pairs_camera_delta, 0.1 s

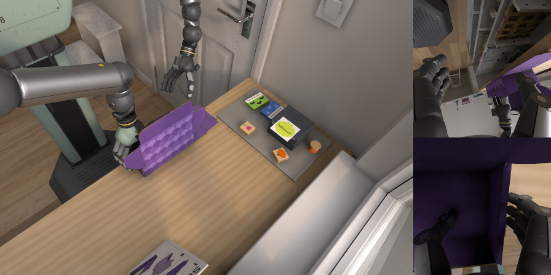R -233 61 909, 3 73 69, -67 52 -53, 80, tips 0 -50 145, 23 47 147, 0 47 147, -23 48 147. L -118 -189 1105, -26 94 20, 74 33 -58, 111, tips 0 65 145, 23 -64 147, 0 -64 147, -23 -64 147. Base. Camera 1608, 5 -56 -83

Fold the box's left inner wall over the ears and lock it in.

R: position x=+1 y=-1 z=+1 rotation rx=+0.0 ry=+0.4 rz=+0.7 grip=-1 thumb thumb_x=+0 thumb_y=+0 thumb_z=+0 index index_x=+0 index_y=+0 index_z=+0 middle middle_x=+0 middle_y=+0 middle_z=+0 ring ring_x=+0 ring_y=+0 ring_z=+0 | L: position x=+0 y=+2 z=+3 rotation rx=+0.0 ry=+0.2 rz=+0.0 grip=+1 thumb thumb_x=+0 thumb_y=+0 thumb_z=+0 index index_x=+0 index_y=+0 index_z=+0 middle middle_x=+0 middle_y=+0 middle_z=+0 ring ring_x=+0 ring_y=+0 ring_z=+0 | base forward=+0 left=+0 turn_left=+0.0
